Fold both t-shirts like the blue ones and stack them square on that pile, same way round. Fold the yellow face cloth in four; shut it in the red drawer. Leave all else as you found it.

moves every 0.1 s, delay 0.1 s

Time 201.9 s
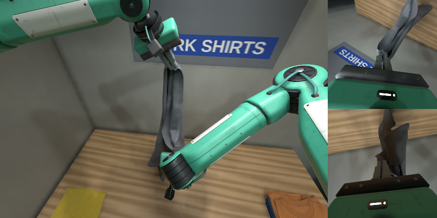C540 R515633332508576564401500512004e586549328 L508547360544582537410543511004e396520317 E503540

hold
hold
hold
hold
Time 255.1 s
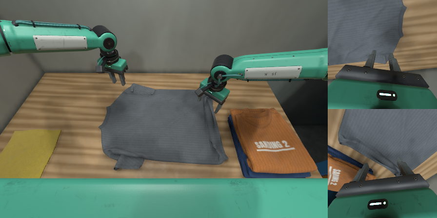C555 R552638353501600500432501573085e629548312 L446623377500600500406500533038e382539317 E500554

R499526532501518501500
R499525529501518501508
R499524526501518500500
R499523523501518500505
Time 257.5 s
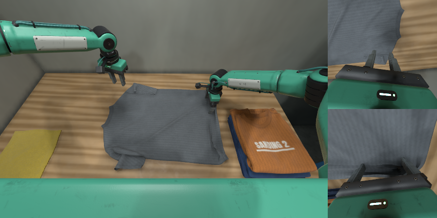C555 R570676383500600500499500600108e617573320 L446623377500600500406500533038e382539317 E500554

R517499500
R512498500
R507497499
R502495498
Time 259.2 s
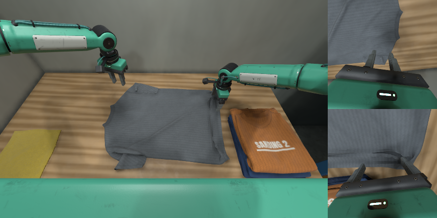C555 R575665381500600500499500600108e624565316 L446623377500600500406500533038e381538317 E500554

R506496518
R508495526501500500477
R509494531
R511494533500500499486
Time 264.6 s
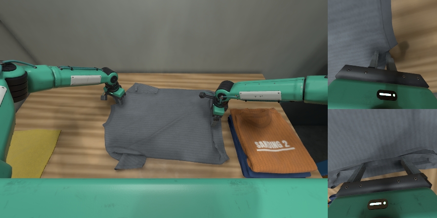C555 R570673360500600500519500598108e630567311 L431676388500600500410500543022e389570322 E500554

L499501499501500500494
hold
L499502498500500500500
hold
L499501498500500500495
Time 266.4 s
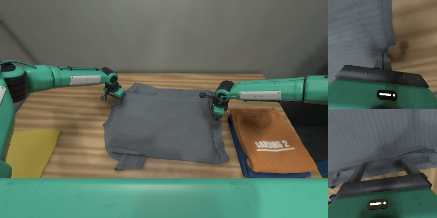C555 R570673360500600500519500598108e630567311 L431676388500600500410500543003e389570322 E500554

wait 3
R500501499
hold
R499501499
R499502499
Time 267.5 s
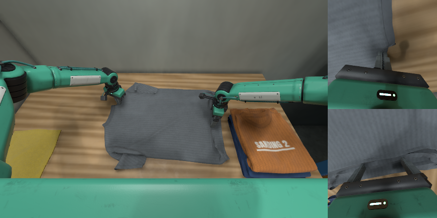C555 R570675360500600500519500598108e629568311 L431676388500600501410500543003e389570322 E500554

R499501499
R499502499
hold
R500501499
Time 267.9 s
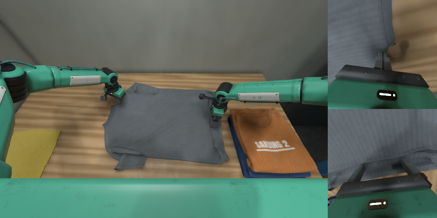C555 R570676360500600500519500598108e629568312 L431676388500600501410500543003e389570322 E500554

R500502499
R500499499 L500499499
R499498499
hold
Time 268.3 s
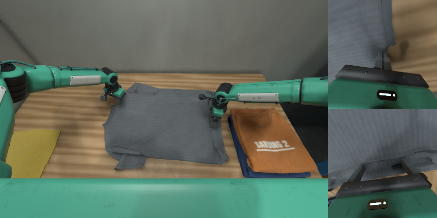C555 R570676360500600500519500598108e629568312 L431676388500600500410500543003e389570322 E500554

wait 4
L499499499
L499498499
L498497499
L496496499
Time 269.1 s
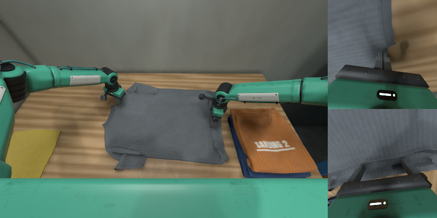C555 R569676360500600500519500598108e629568312 L430676388500600500410500543003e388570322 E500554

R500500499 L495496499
L495496499
L494497499
L493498499
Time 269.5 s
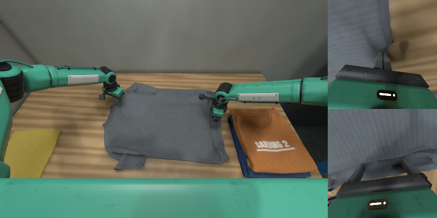C555 R570676360500600500519500598108e629568312 L428674388500600500410500543003e387569321 E500554

L492499499
L491499499
L490499499
R499500499 L489499499
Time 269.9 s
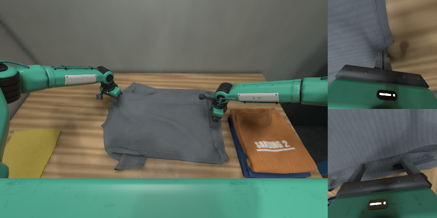C555 R570676360500600500519500598108e629568312 L425674388500600500410500543003e385569320 E500554

L489499499
L488499499
R499499499 L488499499
L489499499
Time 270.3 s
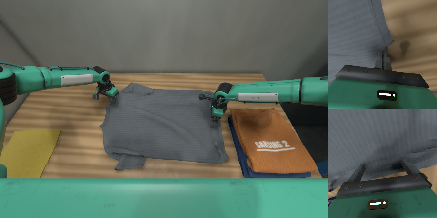C555 R569676360500600500519500598108e629568312 L420674388500600500410500543003e382569318 E500554

L489499499
R499499499 L489499499e499499499
R496498499 L490499499
R494496499 L490498499
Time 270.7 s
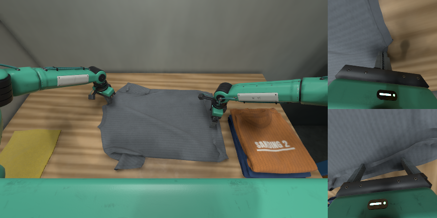C555 R569676360500600500519500598108e629568312 L416674388500600500410500543003e381569317 E500554

R492494499 L490499499
R490492499 L490499499
R490491499500499500500 L490499499
R491490499500498500495 L490499499
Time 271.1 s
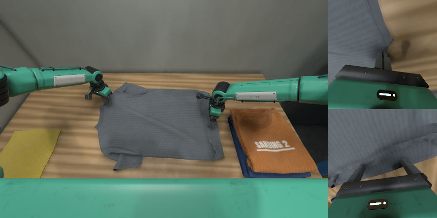C555 R565674360500600500519500598108e627568313 L412674388500600500410500543003e379569316 E500554

R491488498500497500500 L490500499
R491486496500496500485 L490500499
R492484494500496500500 L490500499
R492481492500496500484 L491501498
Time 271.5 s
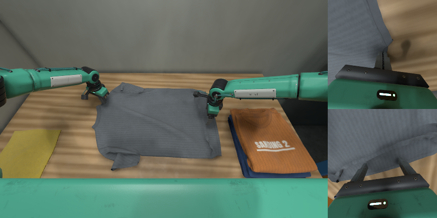C555 R561669359500600500515500599088e627566314 L407674388500600500410500543003e378569314 E500554

R492480491500496500500 L491501498
R493481491500496500494 L491501499
R495485493500497501500 L493501499
R497490495 L496500499
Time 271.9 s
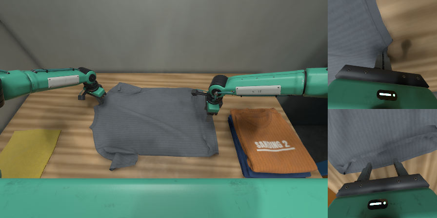C555 R558661356500600500509500600066e628562314 L403675388500600500410500543003e376570313 E500554

R499495497500499500500
hold
hold
hold
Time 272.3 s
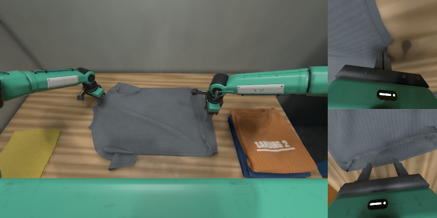C555 R557659355500600500507500600066e628561313 L402676388500600500410500543003e376571313 E500554

hold
L501499499
hold
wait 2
R498502502500500500491
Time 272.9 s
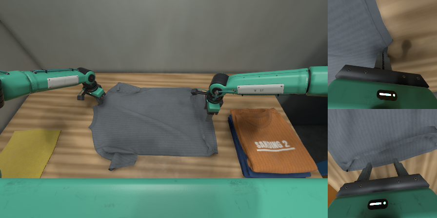C555 R557659355500600500507500600066e628561313 L402676388500600500410500543003e376571313 E500554

R496505504500499500472
R493510507500497500500e487505510
R492514510500496500484e484507512
R492516509500496500500 Le504499503
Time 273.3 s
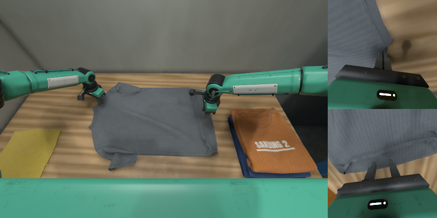C555 R555662358500600500504500600029e625562315 L402676388500600500410500543003e376571313 E500554

R494518507500496500500
R496518505
R497518503501499500500
R499514502
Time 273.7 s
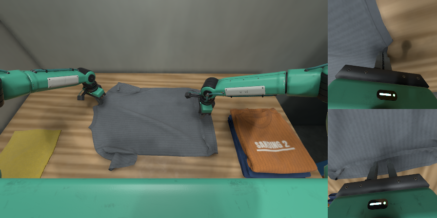C555 R552672361500600500499500600027e619568319 L402676388500600500410500543003e377570314 E500554

R500510501500500500497
hold
R500500499
hold
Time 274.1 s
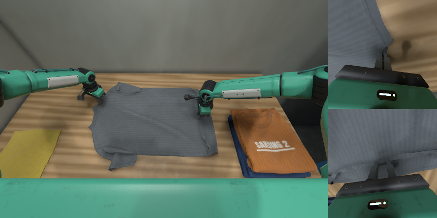C555 R552675361500600500499500600024e618569320 L402676388500600500410500543003e377570314 E500554

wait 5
R501499499
hold
hold
hold
R500500499
hold
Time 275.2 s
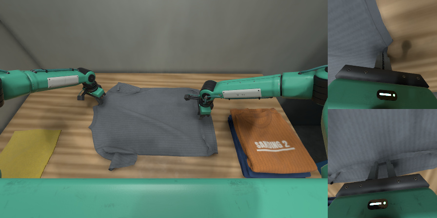C555 R552675361500600500499500600024e618569320 L402676388500600500410500543003e377570314 E500554

R500501499
hold
R501501499
hold
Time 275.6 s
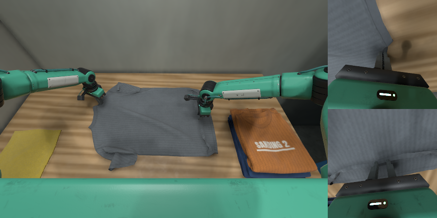C555 R552675361500600500499500600024e618570320 L402676388500600500410500543003e377570314 E500554

R500501499500500500495
hold
R500501499
hold
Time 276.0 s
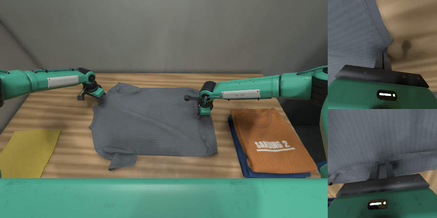C555 R552676361500600500499500600019e618570320 L402676388500600500410500543003e377570314 E500554

R501500499500500500496
R500501499
R500501499500500500497
hold
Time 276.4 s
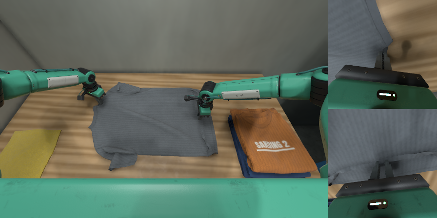C555 R552677361500600500499500600012e618571320 L402676388500600500410500543003e377570314 E500554

R501501499
hold
R500500499501500500497
hold
hold
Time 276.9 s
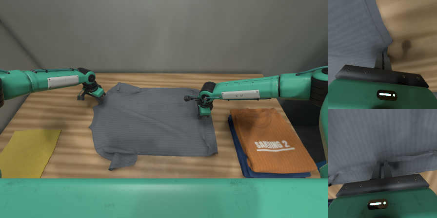C555 R552677362500600500499500600009e618571320 L402676388500600500410500543003e377570314 E500554

hold
R501500498500500500497
hold
R501501499500500500505
hold
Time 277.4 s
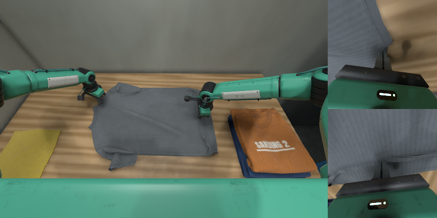C555 R552677361500600500499500600003e618571320 L402676388500600500410500543003e377570314 E500554

R500500499500500500495
hold
hold
hold
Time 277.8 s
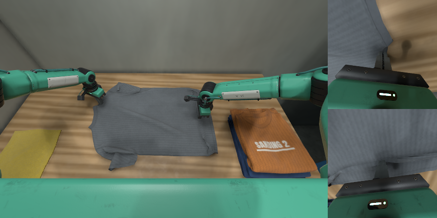C555 R552677362500600500499500600000e618571320 L402676388500600500410500543003e377570314 E500554

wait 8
R501500499
R502500499
R505500499
R508500499
R510500500 L501499499
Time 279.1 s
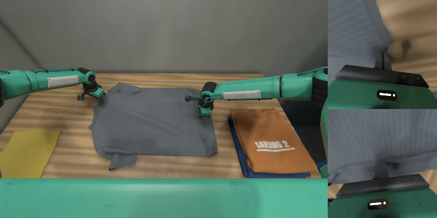C555 R554677361500600500499500600000e619570319 L402676388500600500410500543003e377570314 E500554

R511500500
R512500500
R512500499
R512500499
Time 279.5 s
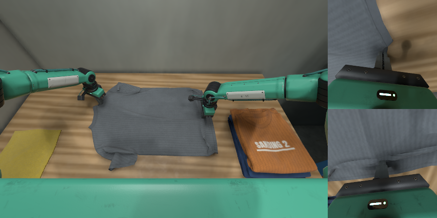C555 R559677362500600500499500600000e622570317 L402676388500600500410500543003e377570314 E500554

R511500500
R511500500
R509499500
R507499499
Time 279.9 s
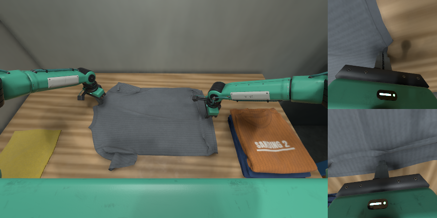C555 R563677362500600500499500600000e624570315 L402676388500600500410500543003e377570314 E500554

R505500499
R503500499
hold
hold
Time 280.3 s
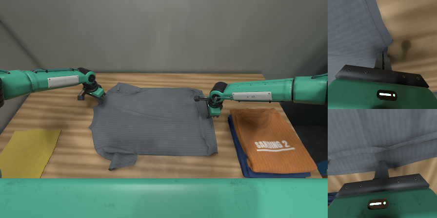C555 R565677362500600500499500600000e625570314 L402676388500600500410500543003e377570314 E500554

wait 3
L500499499500500500510
L500499499500500500505
L500499499500500500504
R500498499
R500497499499499500500 L500498499500500500507
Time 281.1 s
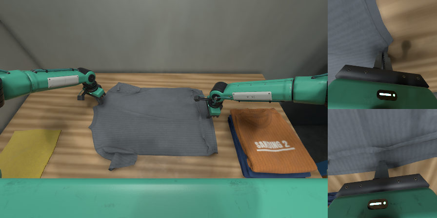C555 R565677362500600500499500600000e625570314 L402676388500600500410500543010e377570314 E500554

R501496499 L501497499
R501494499 L501494499500500500503
R500490498 L501491498500501500500
R500486498500500500510 L501486497500502500503
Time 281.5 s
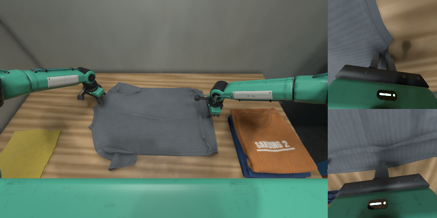C555 R565675362500600499498501600000e626569314 L402674388500600500410500543020e376569313 E500554

R501481497500500500509 L501480496500502500500
R500481495500500500514 L503478495501503500503
R500485493 L504481493500505500500
R500488491500500500511 L506484488500508500503
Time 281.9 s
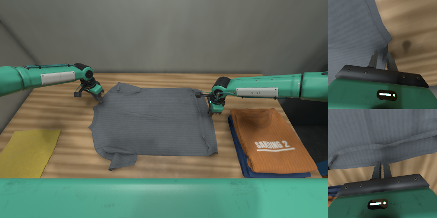C555 R565668361500600499498501600014e629565312 L403667386500600501412500547026e372564311 E500554

R499491488 L509487480500511500500e492488494
R498492484500500500506 L512488472500512500500
R497492481 L516488465500513500500
R497493478500500500505 L517489460500512500505
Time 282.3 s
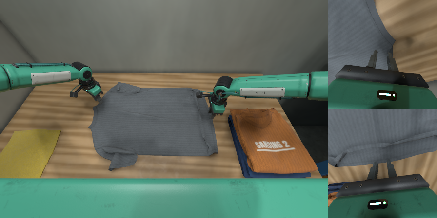C555 R564664355500600500498500600026e632563310 L408661377500600501421500561029e366558306 E500554

R497494476 L518491456500512500500e487490487
R497495476500500500504e506496495 L520492454499512500500
R496496476e503497497 L521492454499512500500
R496497477e505497496 L519494455499513500500
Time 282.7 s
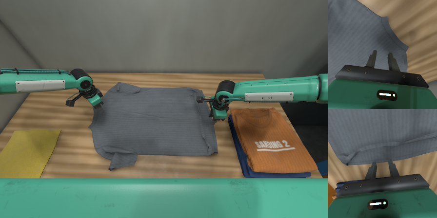C555 R563661346500600500498500600035e634561308 L415658360500600501432499573034e362555301 E500554

R497498477 L518497457500513500500
R497499478e501501498 L517499459500512500503e491511488
R497499480e503502497 L516499463499512500500e492512489
R497500480e503503496 L515500465499512499500e495507496
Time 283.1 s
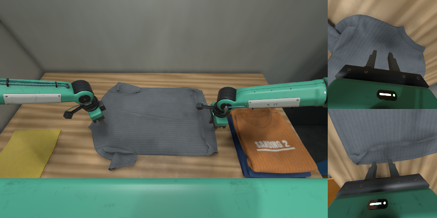C555 R561661336500600500498500600035e636562306 L424657340500600501449499586037e357557294 E500554

R498500480e504503496 L516500465500512499500
R499500481e503501497 L516501464500512500500
R498501481 L515503465500511500500
R498502481 L514503466500511500500
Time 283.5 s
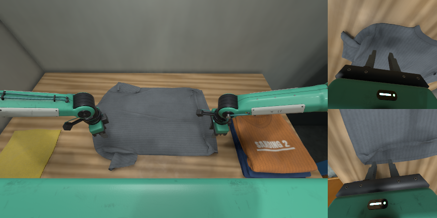C555 R560661328500600500498500600035e638562304 L431657325500600501466499594037e356558293 E500554

R498502481 L514505465499512500500
R498502482 L515505467499512500500e502515502
R499503483 L514505469500511500500e503517502
R499503484 L511506472500510500500
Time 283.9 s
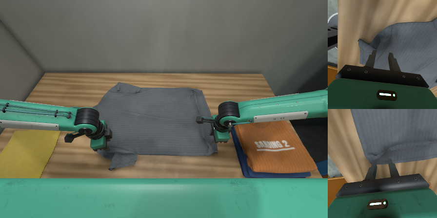C555 R559662321500600499498501600035e639564303 L437659312500600500481500598037e357562294 E500554

R499503486 L510505476500508500500
R499502489 L508505480500506500500
R499502492 L507504484500505499500
R499501493 L505503488500504499500
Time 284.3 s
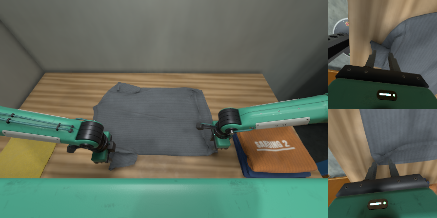C555 R559664315500600499498501600035e639566302 L442662301500600500495500600037e359567296 E500554

R500501494 L503502492500503500500
L501501496
L501500498
hold
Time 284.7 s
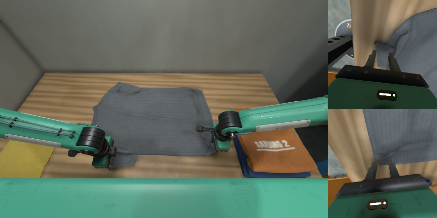C555 R559664313500600499498501600035e640566302 L443663298500600500499500600037e359569297 E500554

L500499499
hold
R500501498501500500500 L500501498
R501503496502500500500 L501504496501500500500
R502507493503500500503 L501508494502500500503
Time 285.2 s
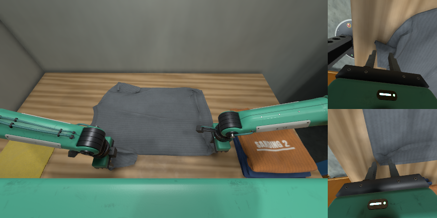C555 R559665312500600501498499600035e640567301 L443664298500600501499499600037e360569297 E500554

R503511491504500501500 L501513492502500500500e499517494
R503513490505500501500 L501515492503500500500e499521492
R502513492505501500500 L501515493504500500500
R501513494504501500500 L500514495
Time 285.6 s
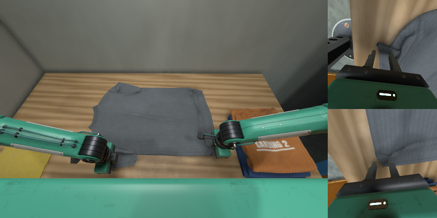C554 R560670309499600506499494600035e641570299 L443670295500600504499496600040e359576295 E500554

R501512497e497507501 L500513497
R500510498e497504503 L500510498
R500506499e497502503 L500507498
R500503499 L500503499
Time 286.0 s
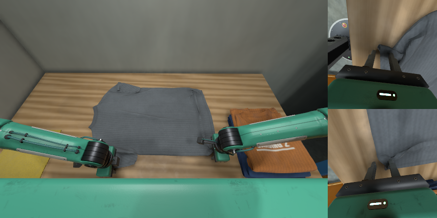C555 R560675308500600509499491600038e640574299 L443675294500600506499494600040e360580294 E500554

hold
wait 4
L500500499
R500501499 L500501499501500500500
R500502499500499499500
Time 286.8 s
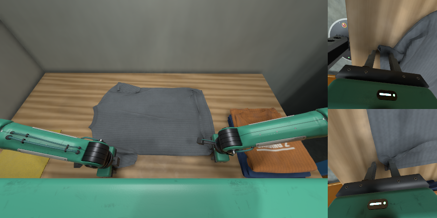C555 R560676308500600509499491600038e640574299 L443676294500600506499494600040e361581295 E500554

hold
R500501500500500500500 L500501499
R500502500
R500502500500500500496 L500501500500500500495
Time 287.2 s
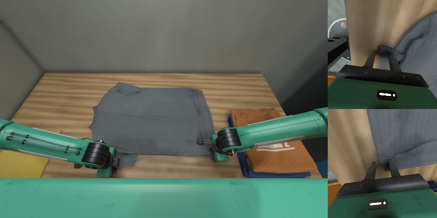C555 R560677309500600509499491600038e639575300 L443676294500600506499494600040e361581294 E500554

R500501501501500500500 L500500501
R500501502502500500491 L500500502501500500492
R500501503 L500500502
R500501503502500500486 L500501502501500500495
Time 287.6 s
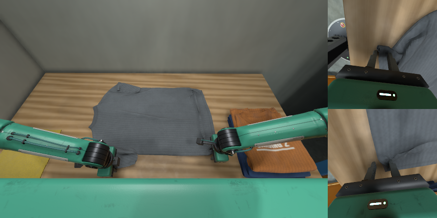C554 R560677309500600509498491600034e639575300 L443677295500600507499493600031e361581295 E500554

R500501505 L500501503
R500500503502500500496 L500500502501500500495
R500500504503500500500 L500500502
R500501502503500500495 L500501501501500500496
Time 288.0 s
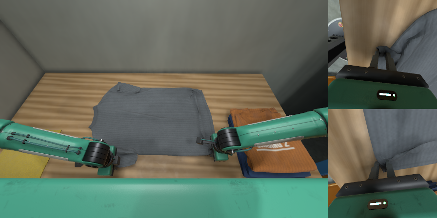C554 R560677310500599511498489599021e639575300 L443677296500600509499491600021e361581295 E500554

R500501503504500500500 L500501502502500500500
R500500503504500500495 L500501502502500500495
R500500504504501500500 L500501502502500500500
R499500503504500500497 L500500502503500500496
